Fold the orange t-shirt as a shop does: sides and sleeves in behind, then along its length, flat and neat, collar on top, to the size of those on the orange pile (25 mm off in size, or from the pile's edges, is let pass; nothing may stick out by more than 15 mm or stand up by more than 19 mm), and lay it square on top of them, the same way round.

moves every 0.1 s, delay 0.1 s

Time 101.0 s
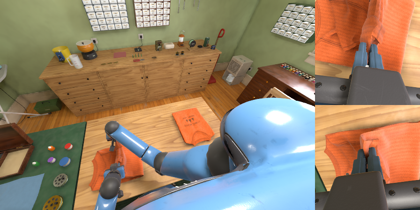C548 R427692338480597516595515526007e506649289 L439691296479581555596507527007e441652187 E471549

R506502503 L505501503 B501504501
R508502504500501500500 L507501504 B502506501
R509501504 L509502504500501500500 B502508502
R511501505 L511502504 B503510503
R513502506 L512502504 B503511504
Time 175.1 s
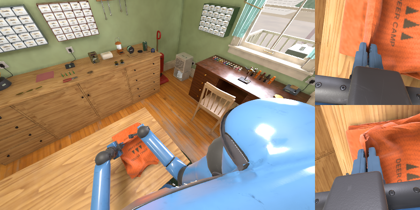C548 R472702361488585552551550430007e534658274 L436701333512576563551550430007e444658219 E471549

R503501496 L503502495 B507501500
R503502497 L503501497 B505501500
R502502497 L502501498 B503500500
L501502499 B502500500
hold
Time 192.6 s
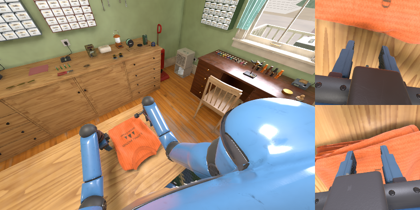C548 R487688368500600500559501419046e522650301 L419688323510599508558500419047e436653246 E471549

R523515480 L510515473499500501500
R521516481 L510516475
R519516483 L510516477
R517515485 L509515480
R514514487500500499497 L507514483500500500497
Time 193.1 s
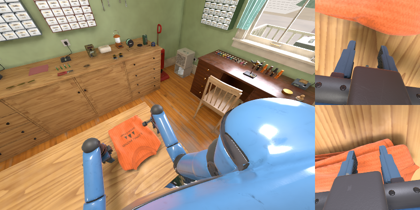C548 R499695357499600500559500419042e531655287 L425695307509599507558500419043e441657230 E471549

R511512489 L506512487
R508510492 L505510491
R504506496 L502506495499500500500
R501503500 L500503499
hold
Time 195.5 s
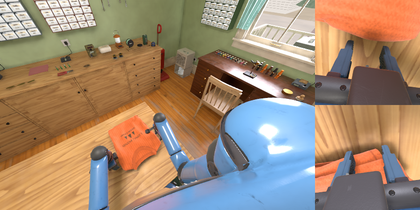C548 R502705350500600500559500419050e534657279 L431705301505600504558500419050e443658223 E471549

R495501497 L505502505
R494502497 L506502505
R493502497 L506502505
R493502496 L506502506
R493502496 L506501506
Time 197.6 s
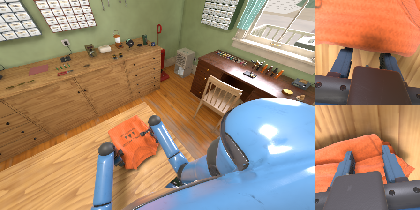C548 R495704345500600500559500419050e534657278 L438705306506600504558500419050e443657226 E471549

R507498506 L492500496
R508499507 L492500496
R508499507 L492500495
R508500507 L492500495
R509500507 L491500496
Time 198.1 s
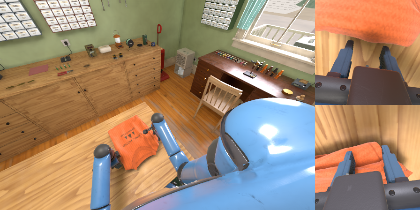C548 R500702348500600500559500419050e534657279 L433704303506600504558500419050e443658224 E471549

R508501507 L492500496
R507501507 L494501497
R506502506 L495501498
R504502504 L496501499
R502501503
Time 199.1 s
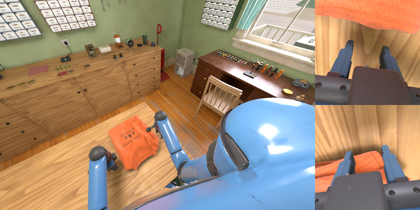C548 R504702351500600500559500419050e534657280 L429704300506600504558500419050e443658222 E471549

R497507505499500500507 L500504505500500500505
R496509507 L501504507
R495512508500500500505 L501505508500500500503
R495513508 L501505508
R495512508 L501505508
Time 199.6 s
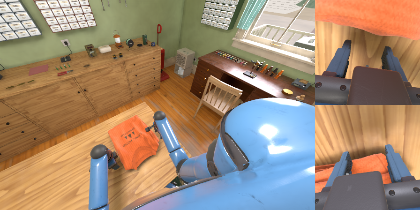C548 R502706354500600499559499419062e533657282 L430705303506600504558500419058e443658224 E471549

R496510508 L501504507
R497508506 L501504506
R497505503 L501503504
R496502500500500500503 L501502503500500500503
R496502498 L502502503
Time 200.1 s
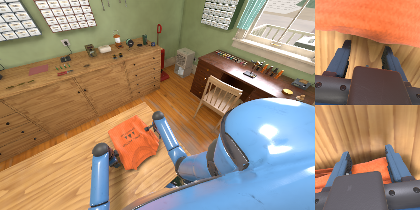C548 R500709356500600499559499419062e532656285 L431706306506600504558500419058e443657227 E471549

R495502497 L503502503
R494501497 L503502503
R494501497 L503502503
R493501497 L503502504
R493501496 L503501504
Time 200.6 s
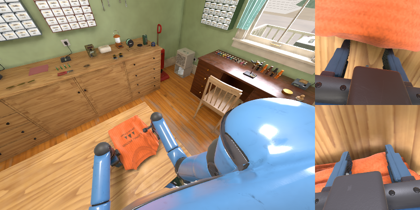C548 R498709354500600500559500419062e532656284 L432706307505600505558501419061e443657227 E471549

R493500496 L503501503
R493500496 L503502503
R493499496 L502502503
R493498497 L501501503500500500497
R493498497 L501502502500500500509
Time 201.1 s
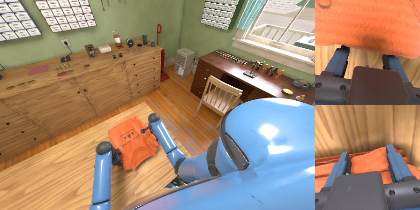C548 R494708352500600500559500419065e531656283 L434706308505600505558501419061e443657228 E471549

R493500497 L502502502
R494501497
R495502498
R495502498 L500502501
R496502499
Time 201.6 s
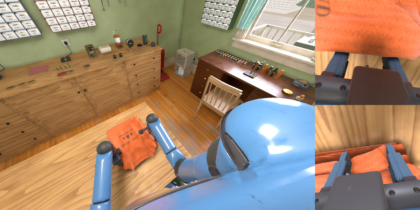C548 R491707350500600500559500419065e531656283 L434706309505600505558501419060e443657229 E471549

L500502502
hold
R499503500
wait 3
R500503502 L498501499
R502503503 L496501498
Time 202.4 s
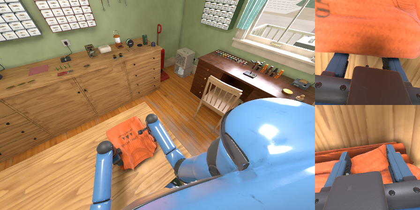C548 R490707350500600500558500419065e531656283 L435706309505600505558501419060e443657229 E471549

R504502504 L494501498
R506502505 L493500497
R507502506 L493500496
R507501507 L492500496
R508501507 L491501496
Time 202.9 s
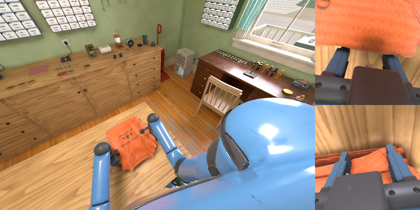C548 R493707351500600500559500419065e531656283 L432706307505600505558501419060e443657227 E471549

R508501507 L490502497499500500505
R507500506 L489501498
R507500506 L489501500500500500508
R507500506 L490502501
R506500506 L492502502
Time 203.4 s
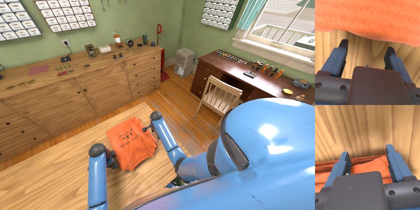C548 R498706354500600499559500419065e532656284 L426705305506600504558500419068e442657227 E471549

R504500505 L493501502
R503500504 L494501502
hold
L499502501500500500503
hold
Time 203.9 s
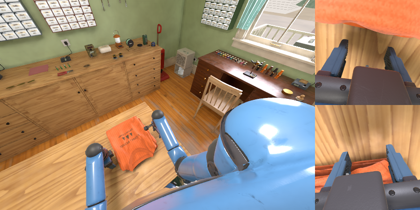C548 R500705356500600500559499419065e532656285 L423705305506600505558500419068e441657228 E471549

hold
hold
hold
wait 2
L498502504
L495503507499500500508
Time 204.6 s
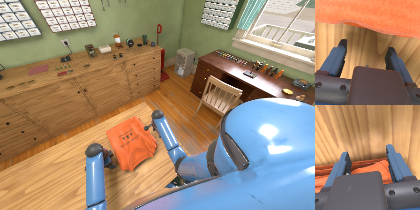C548 R500705356500600500559500419065e532656285 L423706305506600505558500419071e441657228 E471549

L493505510499501501500
L493506511500501501512
L493506512500501501500
L492507512499501501504
L494508512
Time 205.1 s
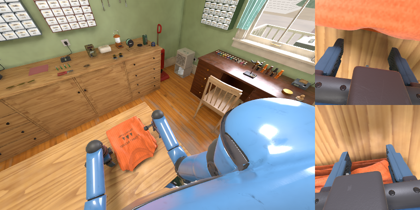C548 R500705356500600500559500419065e532656285 L419708310504600503557500418087e440656233 E471549

L496508511500501500500
L498507510
L499506508
L500504506
L502502504
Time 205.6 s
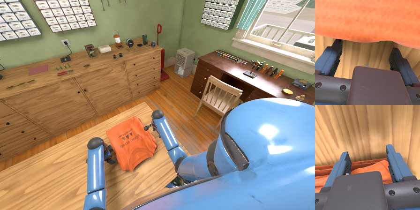C548 R500705356500600500559500419065e532656285 L418711315504600503556500417087e438655238 E471549

L504502504
L504502504
L505502505
L506502505
L506501505
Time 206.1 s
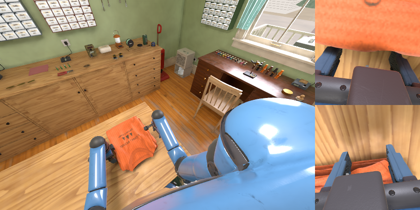C548 R500705356500600500559500419065e532656285 L420711317504600503556500417087e438655239 E471549

L505501506
L505502506
L505502505
L504502504
L503502503
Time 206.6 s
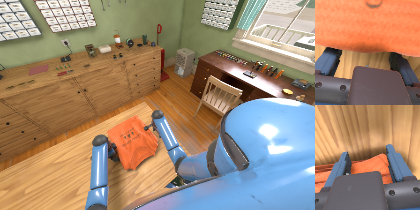C548 R500705356500600500559500419065e532656285 L423711319504600503556500417087e439655241 E471549

L502502502
hold
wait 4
R500503500500500500497
R499504498
R498505497
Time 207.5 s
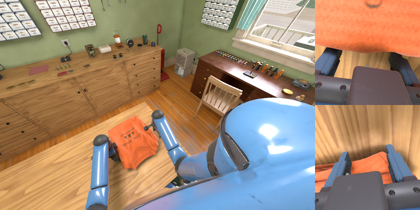C548 R500705356500600500559500419065e532656285 L424711319504600503556500417087e439655241 E471549

R497505496
R496504496
R495503497
R494502497
R494502496
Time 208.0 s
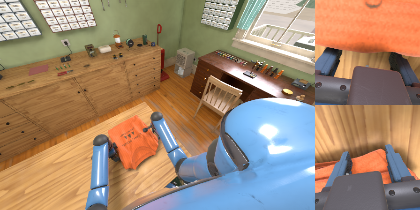C548 R498707353500600500559500419062e532656283 L424711319504600503556500417087e439655241 E471549

R493502496500500500497
R493502497
R493501497
R494501497
R495502497
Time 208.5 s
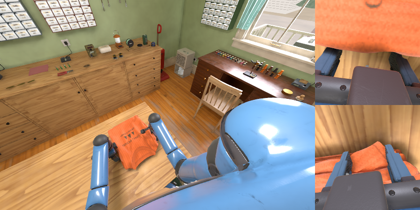C548 R494706351500600500559500419062e532656282 L423711319504600503556500417087e439655241 E471549

R496502498
hold
hold
R499503501
hold
hold
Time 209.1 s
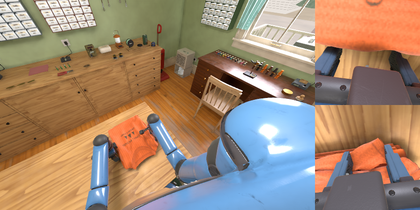C548 R493706350500600500559500419059e532657282 L423711319504600503556500417087e439655241 E471549

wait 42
R499502501
R498501500
R497501499
R496501499
R496501499
R496502499
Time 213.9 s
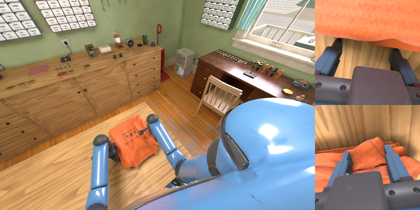C548 R492706349500600500559500419059e531657282 L424711319504600503556500417087e439655241 E471549

R496502499
R496502499
R497502499
R497502499
hold
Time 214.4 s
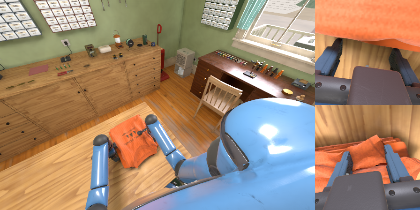C548 R490706348500600500559500419059e531656282 L424711319504600503556500417087e439655241 E471549

hold
hold
R503502503 L498502500
R506501505 L495501498
R508501507 L493501496
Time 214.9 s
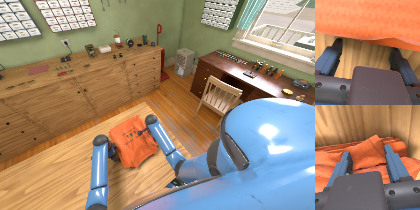C548 R490706348500600500559500419059e531657282 L423711319504600503556500417087e439655241 E471549

R509500508 L492501496
R511499510 L492500496
R513499511 L493498496500500500497
R513499510 L494497496500500500497
R513499510 L496495496
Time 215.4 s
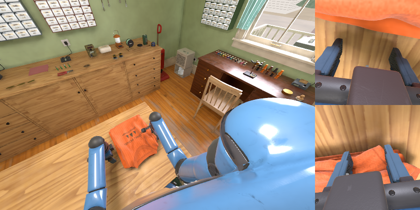C548 R497704352500600500559500419059e532656283 L419709316504600503556500417087e438655239 E471549

R512499510 L497493497500500500495
R511499508 L498493498500500500495
R508500507 L499494499
R506500506 L500496499
hold
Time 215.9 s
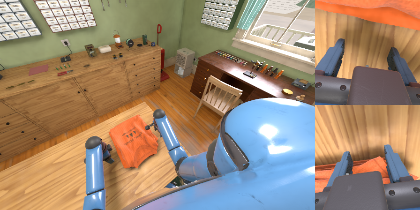C548 R502703356500600500559500419059e532656285 L418705314504600504556501417080e438655237 E471549

hold
R500502501
hold
R500501501 L500500501
R499496501 L501494500500499500500
R498491500500500500503 L502489499500499500497
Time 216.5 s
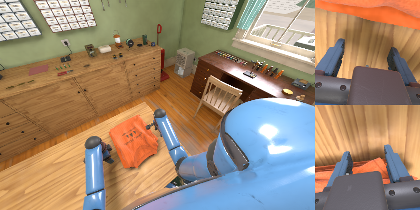C548 R503702357500600500559500419059e533656285 L418704314504600504556501417080e438655237 E471549

R497489499 L504487499500499499500
R496490499 L505488498
R495492498 L505490499500499499500
R494493498499500500505 L506492499
R493495497 L508494499500499500497
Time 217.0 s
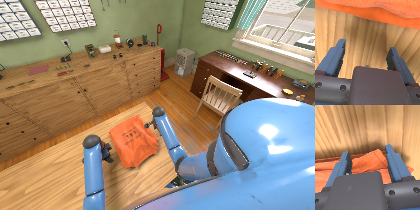C548 R501696355500600500559500419064e532656285 L421696312505600504558500419077e439656236 E471549

R492496496 L510495500500500500495
R490496494 L515495503
R488497493500500500505 L520496505
R486498492 L523497506
R486498492 L524498508
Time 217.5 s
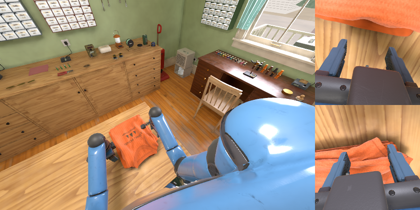C548 R496693352500600500559500419069e531656285 L429693313505600504558501419072e440656236 E471549

R487499493 L522499508
R489501493 L520501507
R489503494 L518503506
R490505494 L517505506
R491506495 L515506506
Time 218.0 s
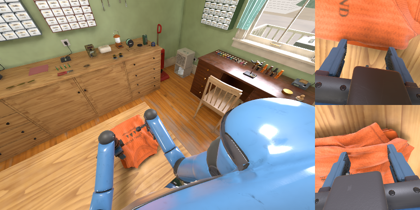C548 R489692347500600500559500419069e530656284 L441692316505600504558501419072e443656238 E471549

R492507496 L512507505
R495508498 L508508504
R498508500 L504508503
R499509501 L501509502
R500510501 L500510501
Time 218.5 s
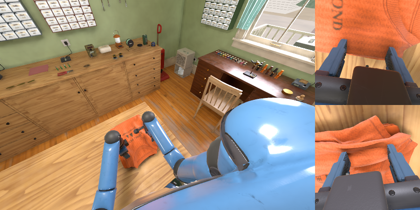C548 R486695345500600500559500419069e529656283 L446696318505600504558500419072e444655238 E471549

R500512501 L499511500
R500512501 L499512500
R500512502 L499512501500500500497
R501511502 L499511501
R501509502 L498509500
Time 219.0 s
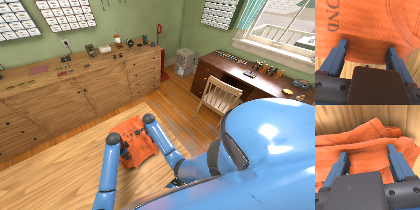C548 R486701345500600499559499419069e530656282 L445701317505600504558500419072e444656237 E471549

R501508502 L498507500500500500496
R501506502 L498505500
R501504502 L498504500
R502503503 L498504500
R502503503 L497503499
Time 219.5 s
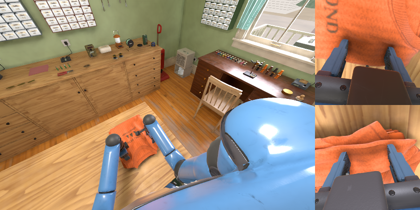C548 R487703346500600500559500419069e530656282 L444703317505600505558501418068e444656237 E471549

R502503503 L496503499500499500503
R503502504 L496503499
R504502504 L496502498
R504502504 L495502498
R504503505 L494503498
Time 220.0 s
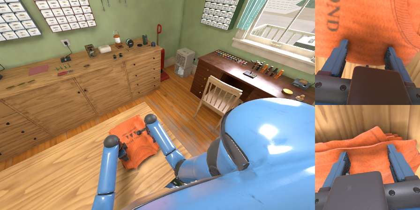C548 R489703347500600500559500419069e531656282 L442703315505600505559501419070e443656235 E471549

R504502505 L494503497500501500497
R504502505 L494502497
R504502504 L495502498
R503502503 L497502499499500500509
hold
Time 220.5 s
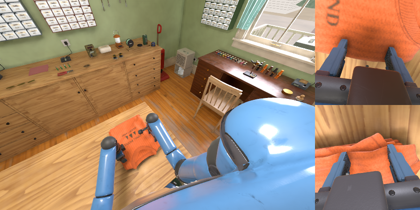C548 R491704349500600500559500419069e531656282 L440703313506600505558501419068e443656233 E471549

hold
hold
hold
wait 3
R500503502 L499503502
R500504501 L499504502
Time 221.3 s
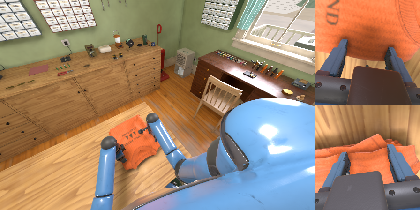C548 R492704349500600500559500419069e531656282 L439703313506600504558500419070e443656233 E471549

R499504501 L500505501
R499505501 L500506501
L500506501
R500504501
R500501502 L499501501
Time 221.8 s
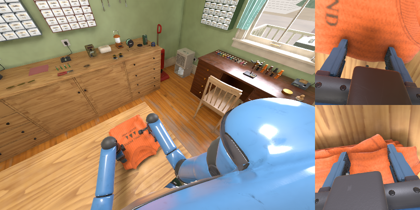C548 R491704349500600500559500419069e531656282 L439705314506600504558500419070e443656234 E471549

R500497502 L499498501
R500494501 L500495501
R500491501 L500492502
R499490502 L499490502
R499489502 L499489502
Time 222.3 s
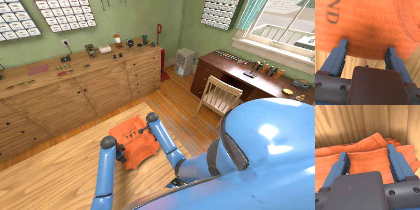C548 R492701349500600500559500419069e531656282 L440702313506600504558500419070e443656234 E471549

R499490502 L499489502
R498491503 L499490503
R494491508 L496491509
R489492515 L491492516501500499500
R482494523 L485493526
